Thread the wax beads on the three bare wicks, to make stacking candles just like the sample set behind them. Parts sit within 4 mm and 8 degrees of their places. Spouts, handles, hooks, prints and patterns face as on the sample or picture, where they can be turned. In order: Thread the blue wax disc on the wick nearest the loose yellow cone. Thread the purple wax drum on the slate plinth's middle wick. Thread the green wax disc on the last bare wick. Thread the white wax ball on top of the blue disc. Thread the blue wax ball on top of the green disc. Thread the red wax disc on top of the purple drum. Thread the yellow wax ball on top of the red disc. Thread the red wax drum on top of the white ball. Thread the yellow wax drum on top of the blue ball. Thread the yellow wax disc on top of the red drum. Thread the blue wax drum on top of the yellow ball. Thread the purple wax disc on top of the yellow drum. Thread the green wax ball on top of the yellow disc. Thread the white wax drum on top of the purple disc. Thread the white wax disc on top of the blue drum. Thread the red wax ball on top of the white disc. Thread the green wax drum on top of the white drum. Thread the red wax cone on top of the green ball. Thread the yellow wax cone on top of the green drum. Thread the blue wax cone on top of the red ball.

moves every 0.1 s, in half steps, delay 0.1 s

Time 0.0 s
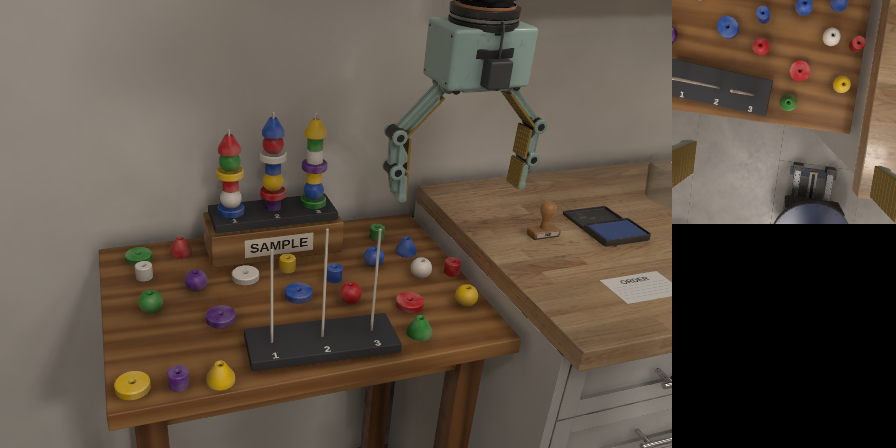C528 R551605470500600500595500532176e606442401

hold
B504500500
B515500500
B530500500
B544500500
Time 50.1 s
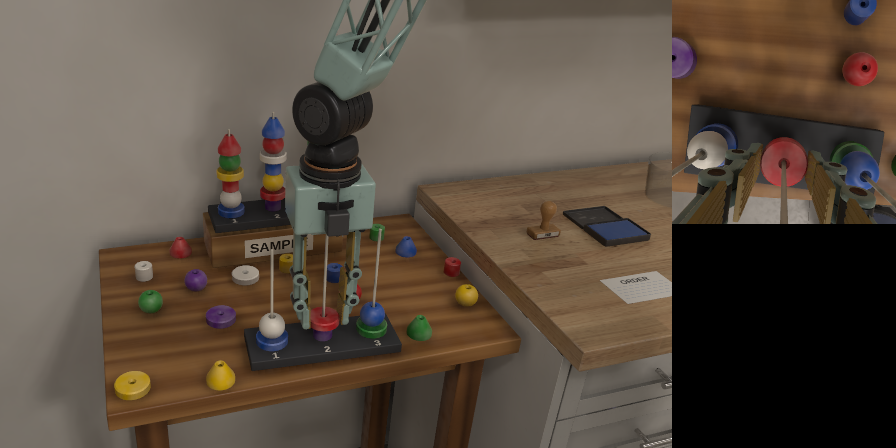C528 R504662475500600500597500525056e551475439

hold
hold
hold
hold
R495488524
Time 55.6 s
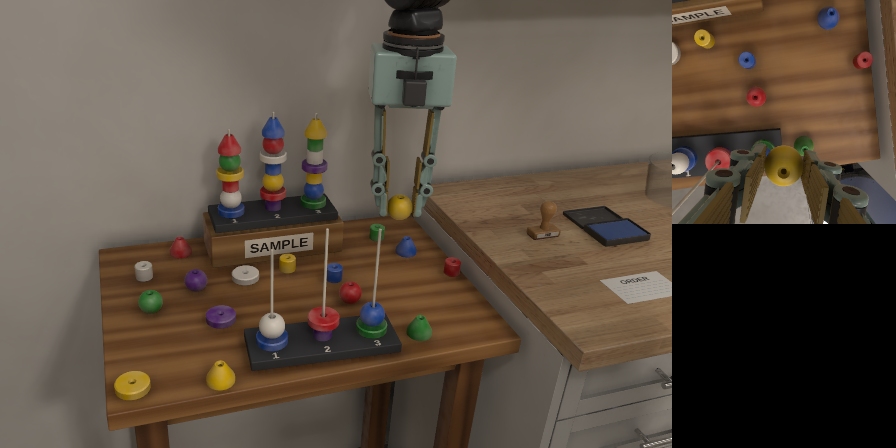C528 R529619493501600494600499507041e583449439

R414468445499476502500
R413482442498478503500
R417492440496482502500
R430500450498490503500
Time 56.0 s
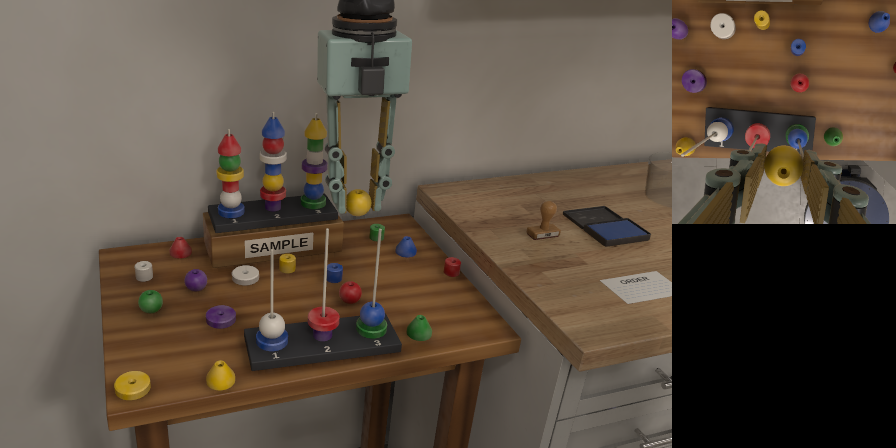C528 R511614481503600494597499523041e574449430

R447504461499496502500
R472504480
hold
hold
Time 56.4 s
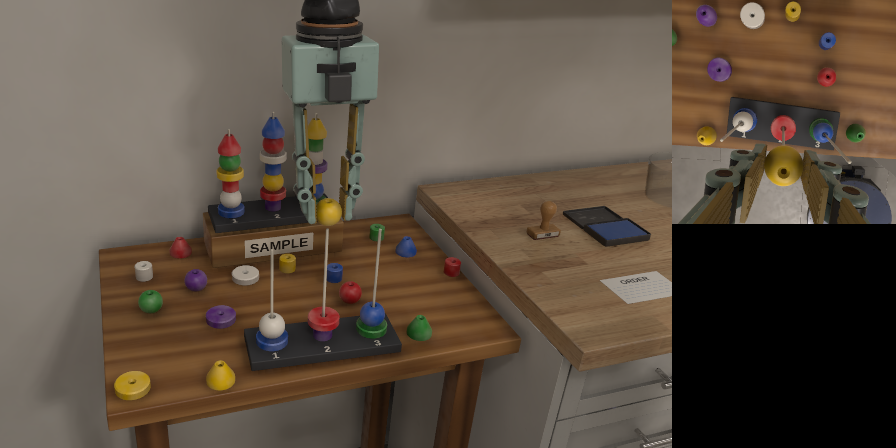C528 R504614475503600494597499525041e570450427

hold
R499508502
R500514500
R500522500
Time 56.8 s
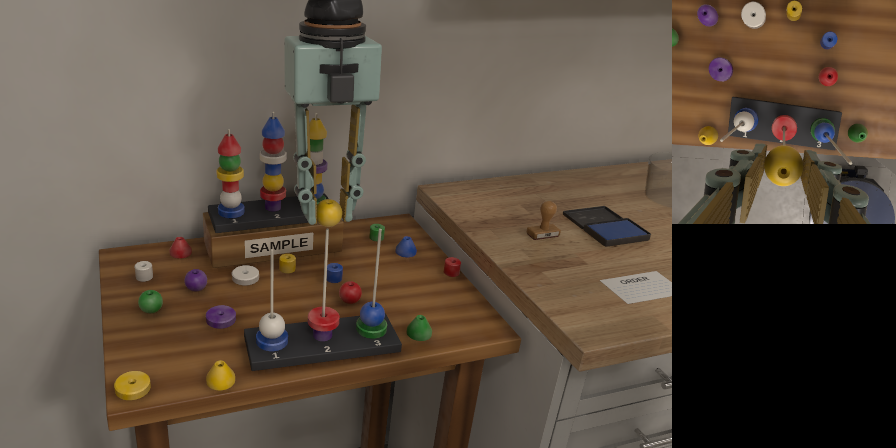C528 R504616476502600493597500525041e570451428

R500526500
R500540500
R500554500
R500568500
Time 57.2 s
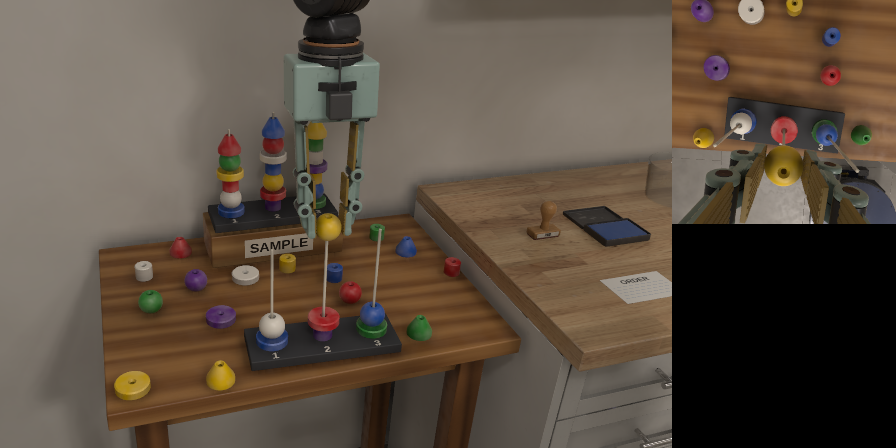C528 R504624476502600493597499525041e567455431

R500574500
R500576500
R500576500
R500574500
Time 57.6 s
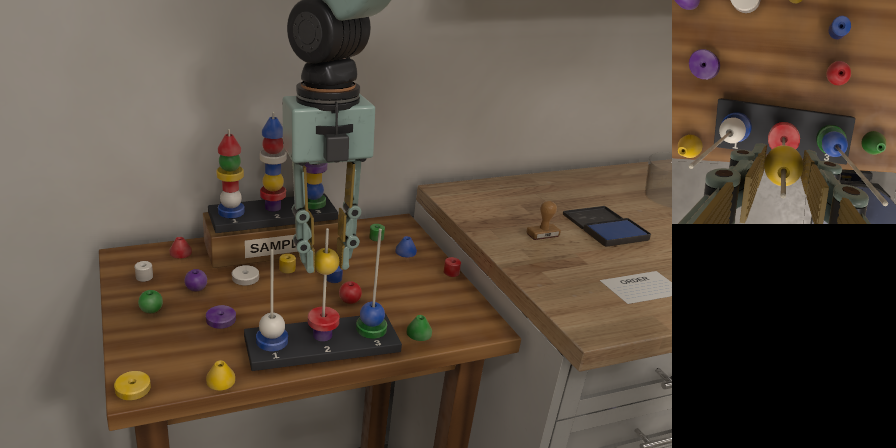C528 R504640476503600493597499525041e560464436

R500574500
R500568500
R500558500
R500538500
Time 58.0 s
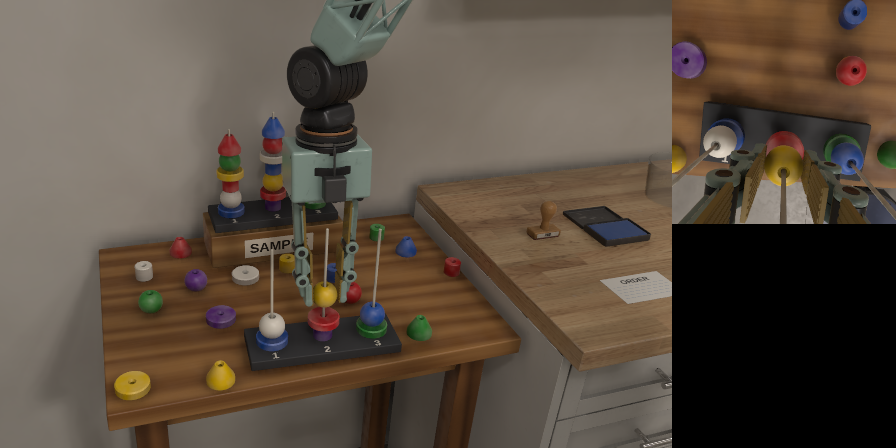C528 R504655476503600493597499525041e554473441

R500518500500500503511
R501506498
hold
hold
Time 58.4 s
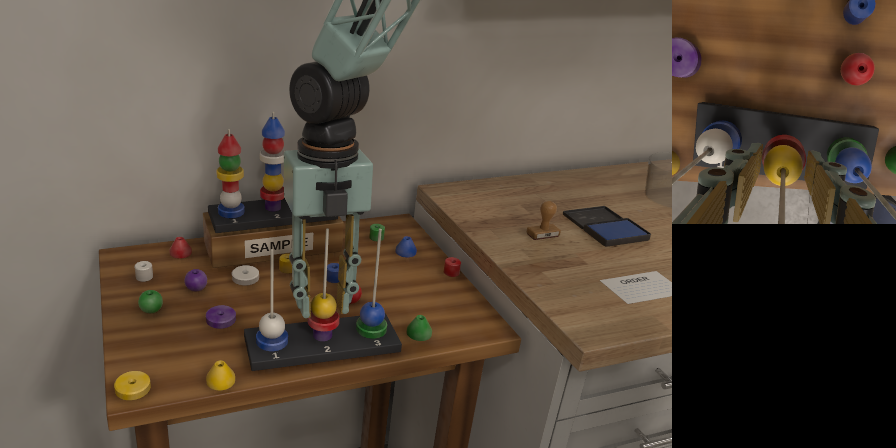C528 R504657476501600493597500525052e554474441

hold
hold
R496494529501502498500
R495488561503508500492
R506484588504518498500
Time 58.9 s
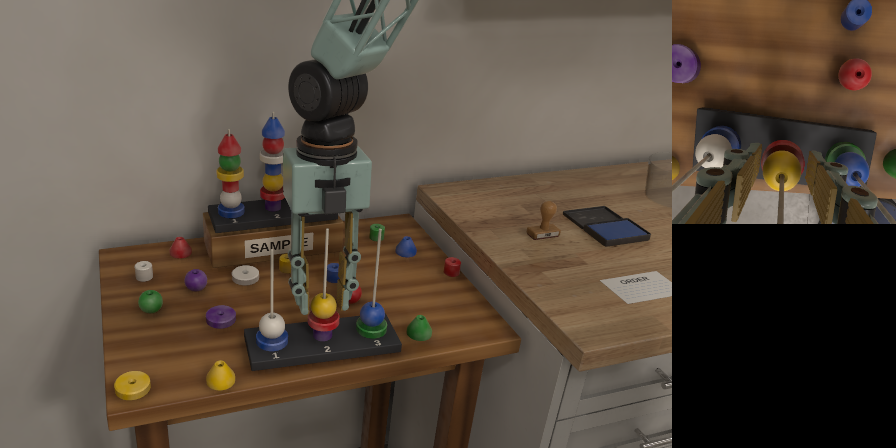C528 R503656481502600494597500522052e555475443

R520482596506528499500
R536480593508534499500
R552480585510538497500
R565482574510538497500
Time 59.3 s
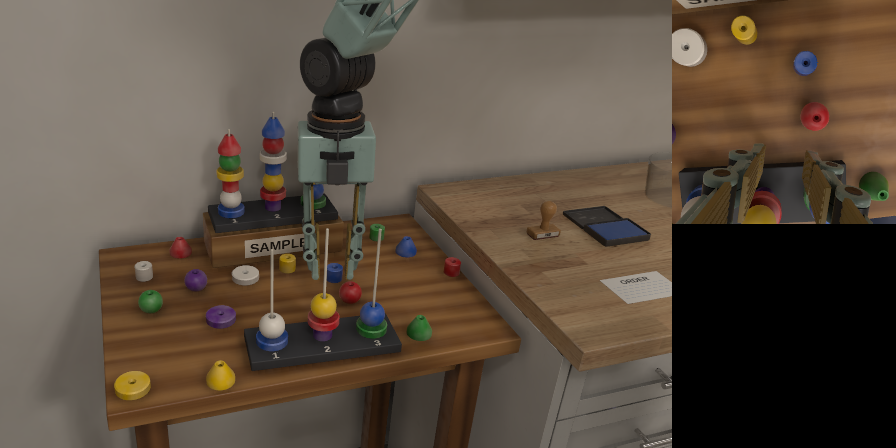C528 R510652501502600497600498499044e562475452

R572484567512538497500
R581486561512538497500
R583488555511538495500
R586494552509538494500
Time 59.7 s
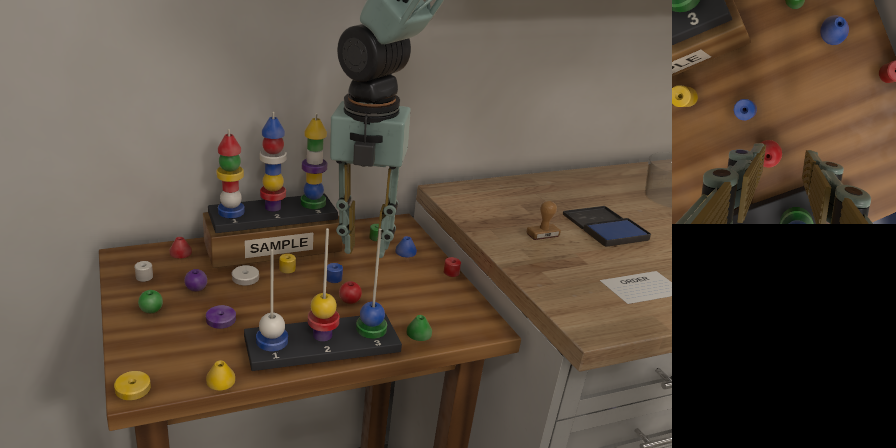C528 R526649514504600503596497471044e571472457

R587496550509538494500
R589502547509538494500
R590508546511538495500
R587518543512536494500
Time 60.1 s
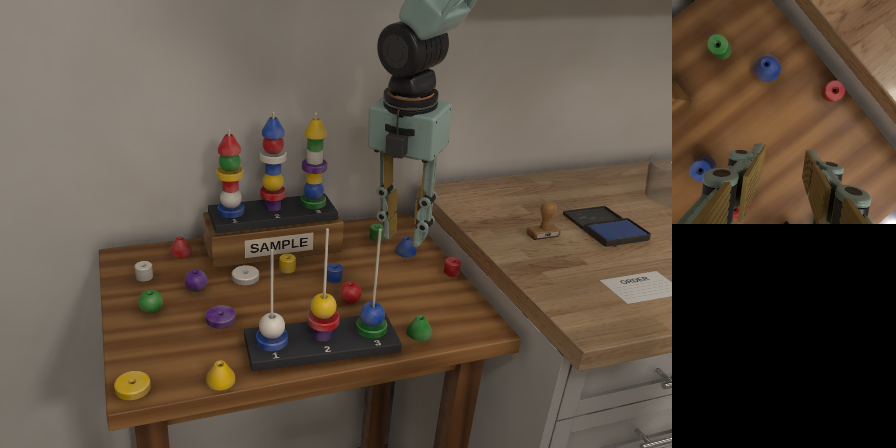C528 R545649525507600507584498445044e581470463

R587530540510536493500
R581548539509536494500
R576562535508532496500
R558564525506522495500
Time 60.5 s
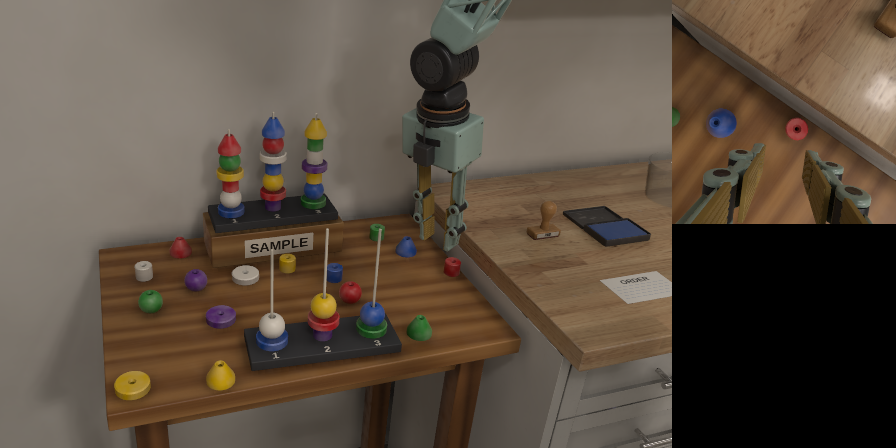C528 R562658533511599510567500426044e586475472

R538556515505510496500
R517532507
R506512502
R498498499501500498500
